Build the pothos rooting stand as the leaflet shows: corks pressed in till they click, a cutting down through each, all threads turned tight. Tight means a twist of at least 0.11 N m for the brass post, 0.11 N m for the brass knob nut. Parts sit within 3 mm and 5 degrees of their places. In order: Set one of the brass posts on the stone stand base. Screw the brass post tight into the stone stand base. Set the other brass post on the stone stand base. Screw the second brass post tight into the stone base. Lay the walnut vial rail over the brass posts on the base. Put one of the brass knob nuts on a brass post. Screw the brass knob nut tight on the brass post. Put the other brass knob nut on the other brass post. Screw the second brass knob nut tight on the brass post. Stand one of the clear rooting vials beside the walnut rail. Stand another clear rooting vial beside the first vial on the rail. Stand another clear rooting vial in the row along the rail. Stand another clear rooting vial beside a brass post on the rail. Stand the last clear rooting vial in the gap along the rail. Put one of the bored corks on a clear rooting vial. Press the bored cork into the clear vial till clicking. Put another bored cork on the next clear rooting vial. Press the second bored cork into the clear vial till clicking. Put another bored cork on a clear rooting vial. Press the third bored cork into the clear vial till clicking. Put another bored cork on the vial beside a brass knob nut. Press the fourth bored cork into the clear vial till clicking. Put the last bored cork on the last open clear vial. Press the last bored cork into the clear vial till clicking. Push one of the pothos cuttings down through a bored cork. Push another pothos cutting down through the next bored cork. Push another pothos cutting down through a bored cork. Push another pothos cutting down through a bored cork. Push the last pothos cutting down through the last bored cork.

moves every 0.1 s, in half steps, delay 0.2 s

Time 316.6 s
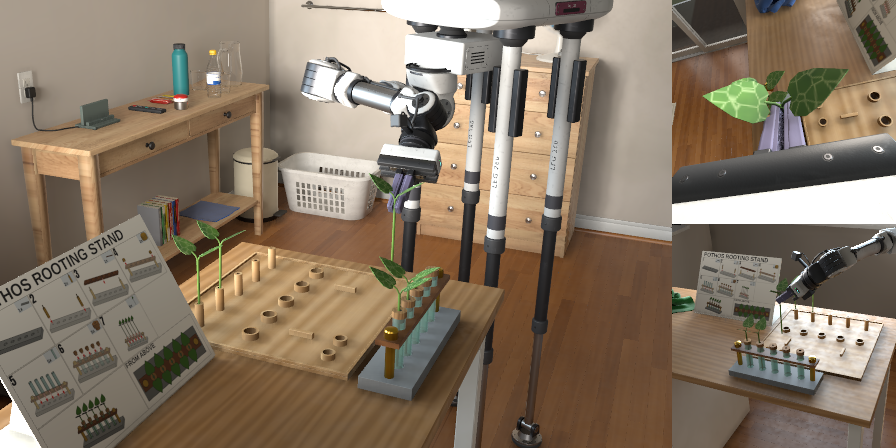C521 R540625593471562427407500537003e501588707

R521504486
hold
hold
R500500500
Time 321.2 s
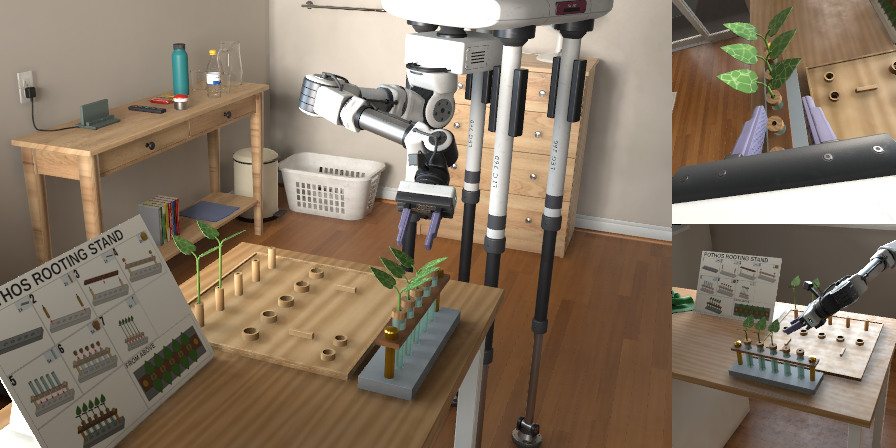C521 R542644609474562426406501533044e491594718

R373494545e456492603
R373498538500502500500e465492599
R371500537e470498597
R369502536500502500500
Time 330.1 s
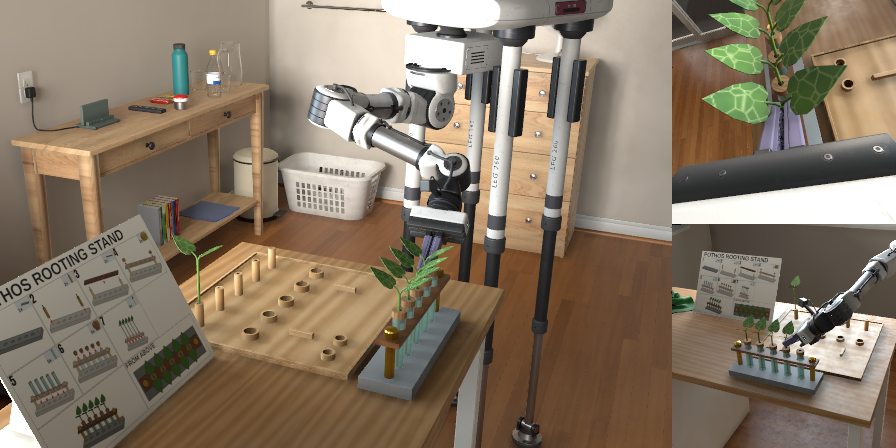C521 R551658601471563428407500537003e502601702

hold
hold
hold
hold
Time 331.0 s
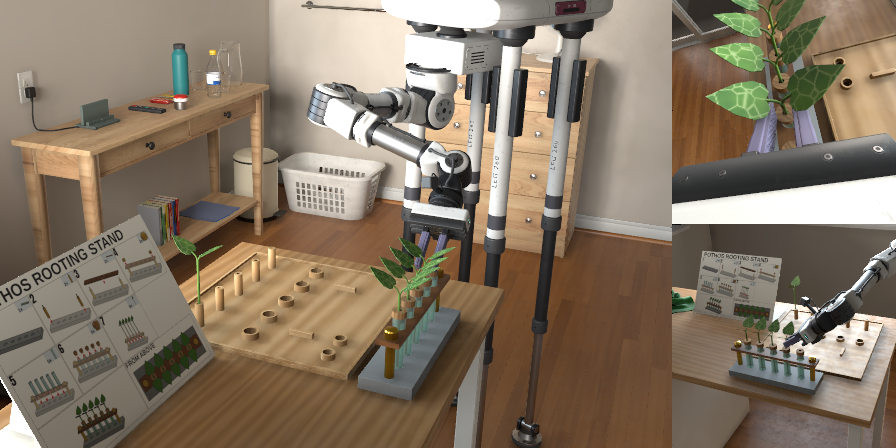C521 R553654606471563428407500537020e500598705

R433448561
R393464542
R371476528
R362488516501498503500e449490602
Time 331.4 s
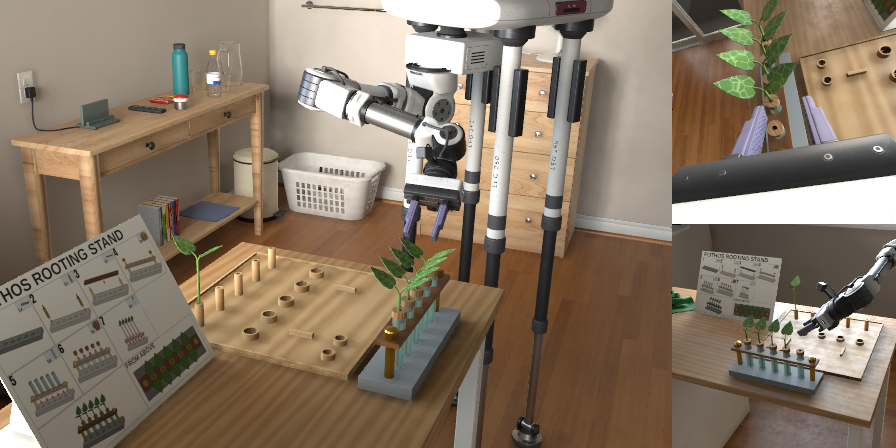C521 R545644617471563428407500537044e490592720

R361494509
R359498504
R358502503
R358504503498500499500
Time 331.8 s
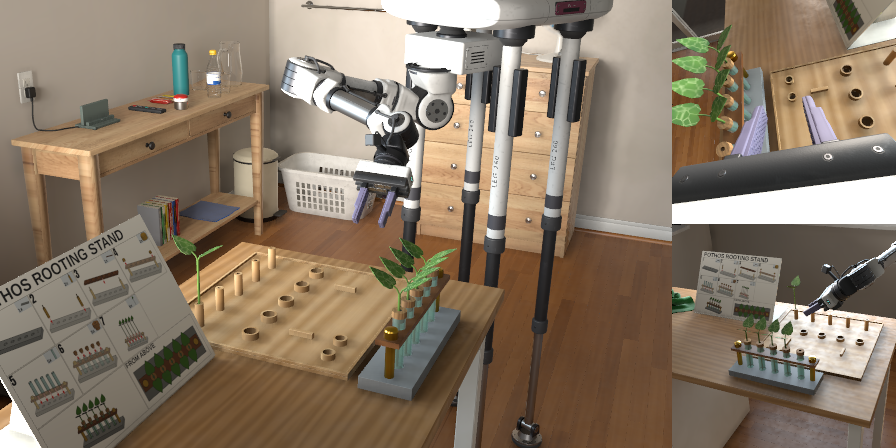C521 R517641621471563428407499536044e482591739

R360506502
R362510503
R362514503e493506535
R362522503
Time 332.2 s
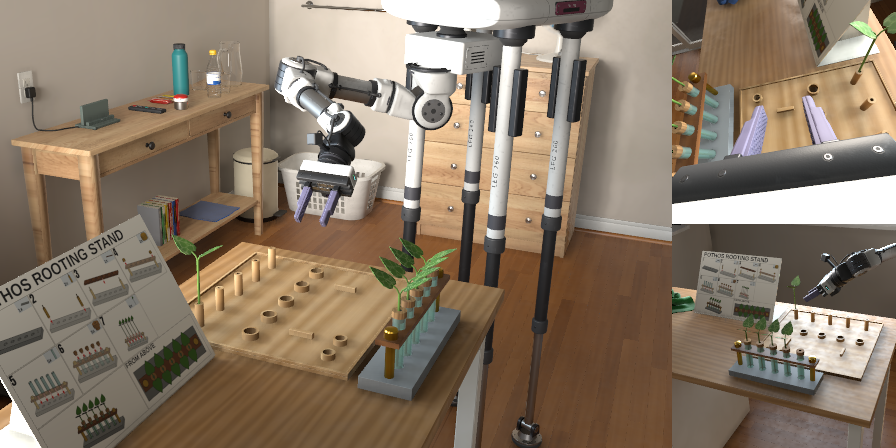C521 R488642621472563427407500536044e478594751

R363528501
R370536496499500502500
R385540490
R419536486
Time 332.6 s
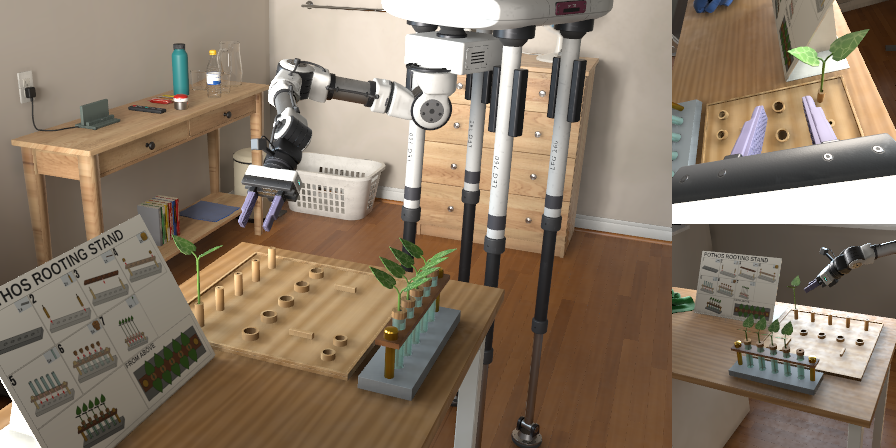C521 R460648621472563427407500536044e477598754

R452526483
R482514488
hold
hold
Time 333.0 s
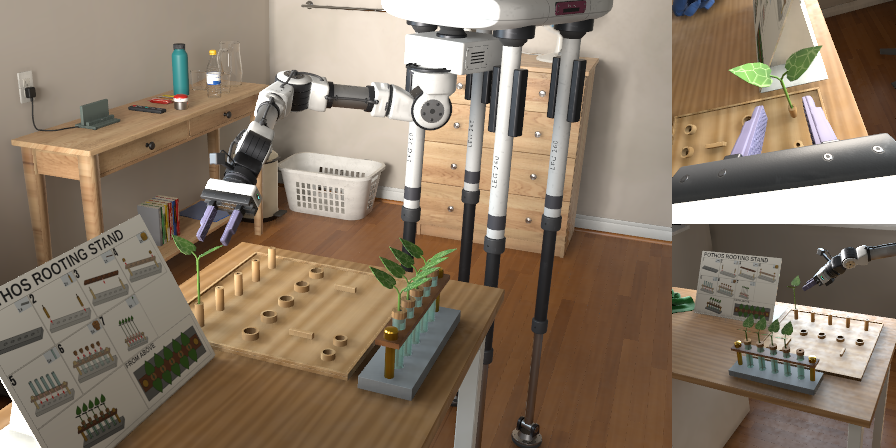C521 R445654618472562427407500536044e477603750

hold
R498508487502500501500
R495516472504500502476
R488530455506500501500
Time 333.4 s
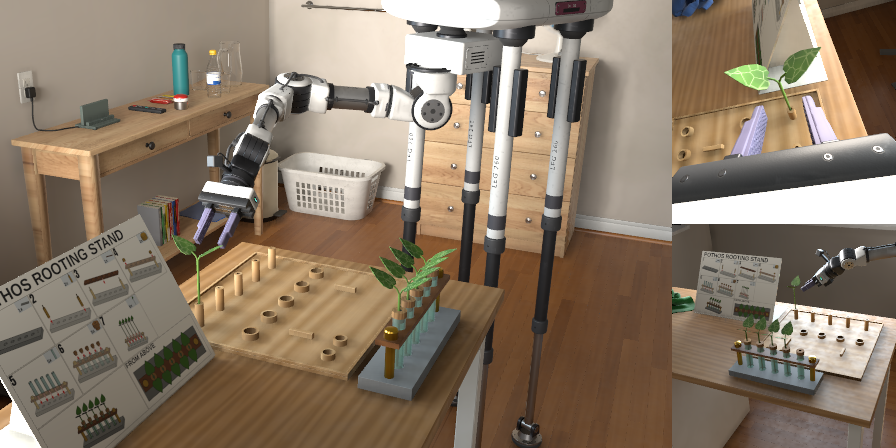C521 R445654618471562427407500536044e477603749

R483536448e516518432
R483534452502502501500e517522443
R487524466
R493514483
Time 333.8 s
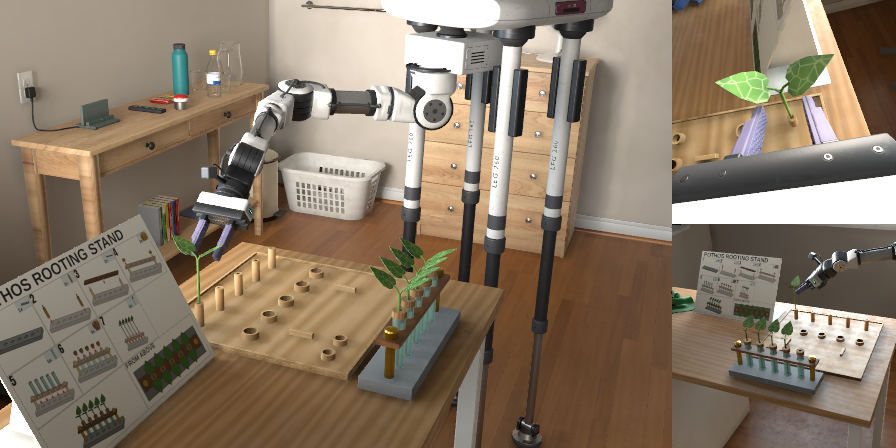C521 R443660609471564429407498536036e480607737

hold
hold
R500500500500500500480
R500500500
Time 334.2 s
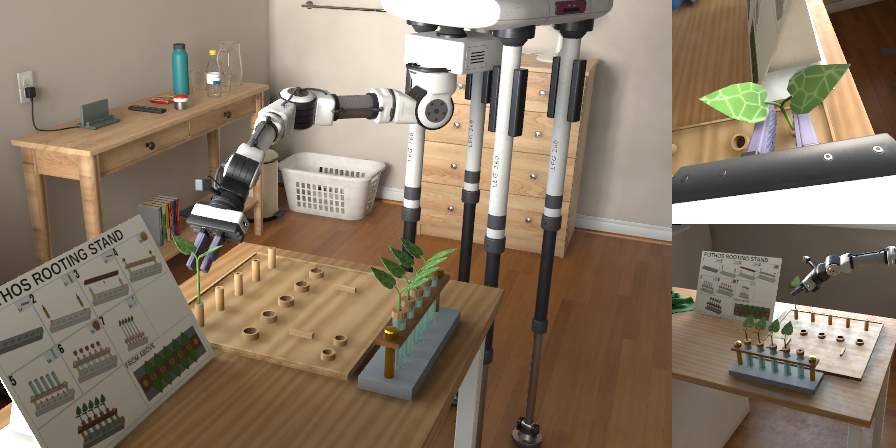C521 R441663606470564429407497537020e480609734

hold
hold
hold
hold
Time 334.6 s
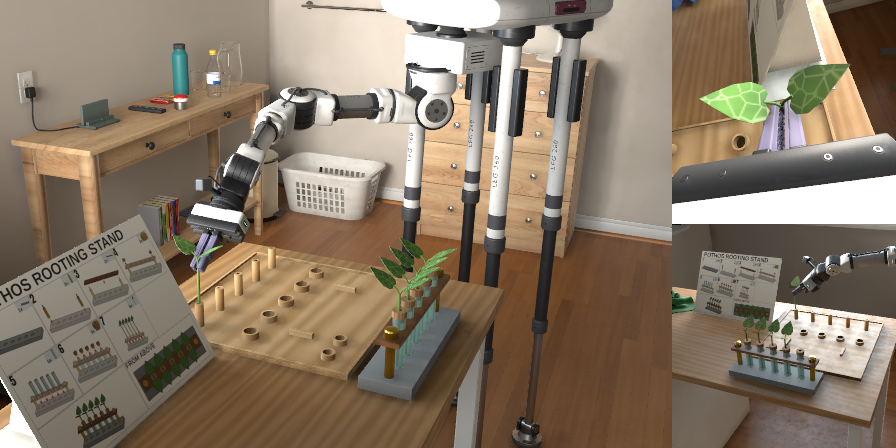C521 R441663606470564429407497537003e480609734

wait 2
R500482500
R501464498
R501436498
R505420498e503458504
R525424504e501452512
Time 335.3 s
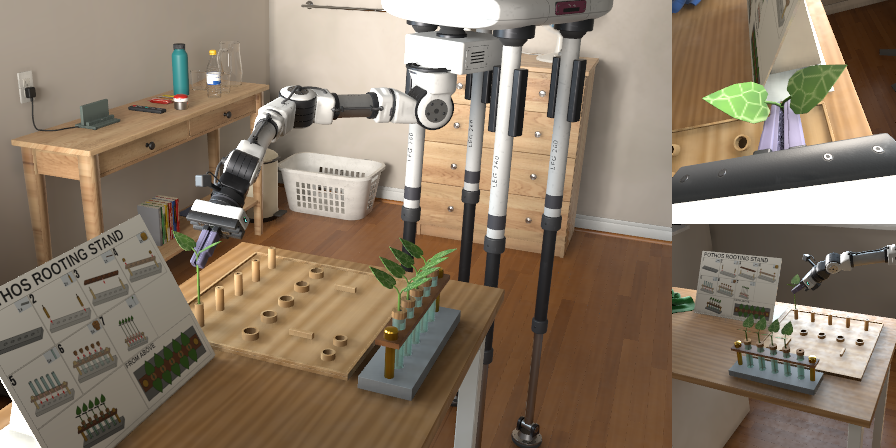C521 R442658605470564429407498537003e480607735

R549442511e499452522
R583456520e498446533
R608462527e500442538
R626466532e502444538
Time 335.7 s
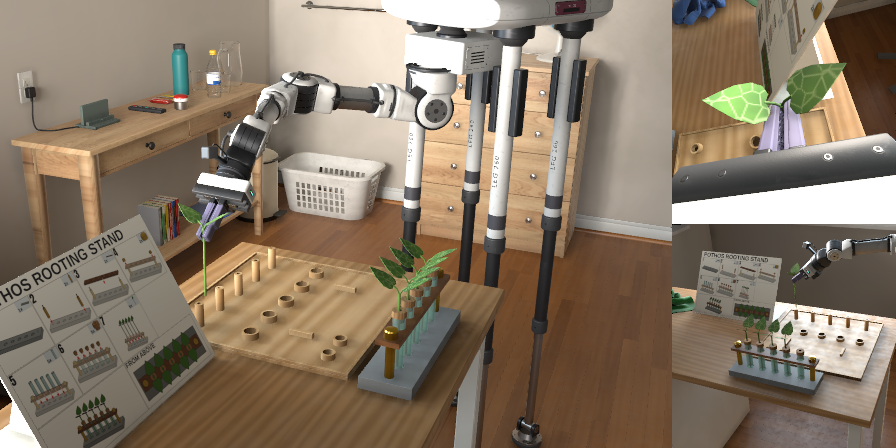C521 R448644607470564429407497537003e480596739

R631472532499498497500e505452528
R631474530
R632476526e502484508
R633474519498500499500e501502494
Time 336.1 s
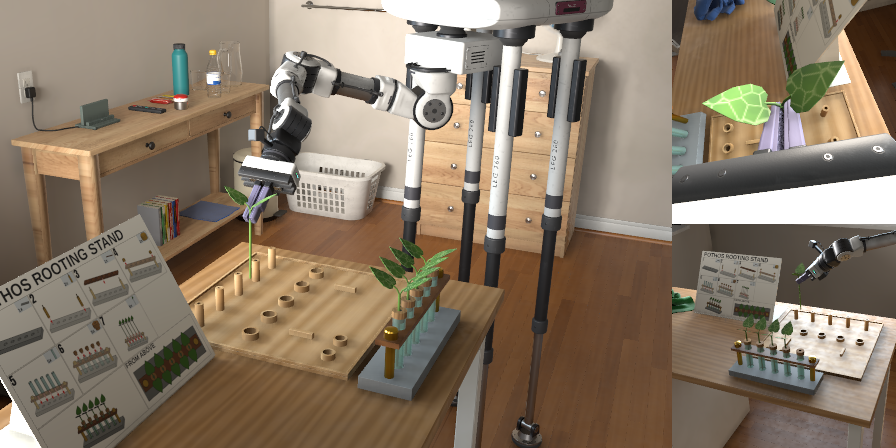C521 R473638613471564429407498537003e481586745

R634474513e506498481
R635474507498500499500
R633472502e514504449
R634474495498500499500e519510435
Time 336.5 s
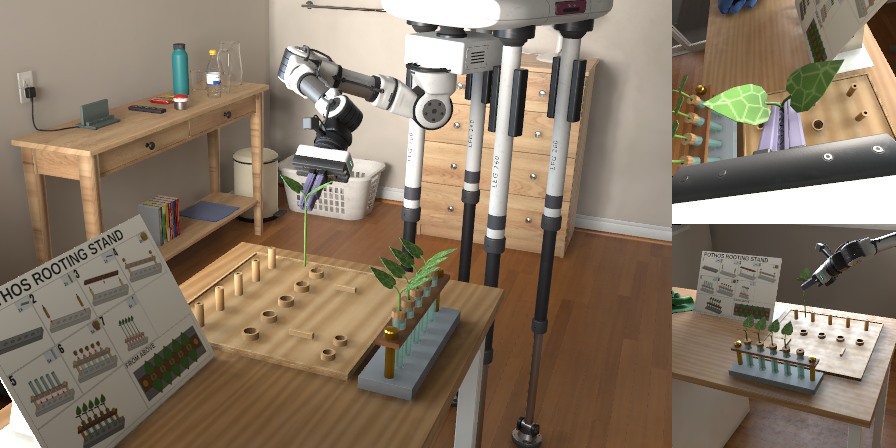C521 R500632617471563428407499537004e483584742

R633476490
R633476485498500499500
R633476485e545504413
R628482485e548516410
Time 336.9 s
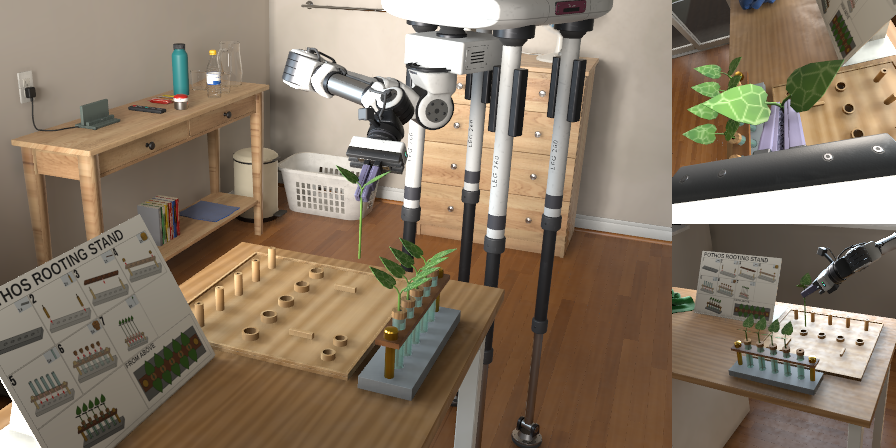C521 R527627616471562427407500537004e488584728

R615492485e554508418
R584502488498500499500
R551510494
R522512498
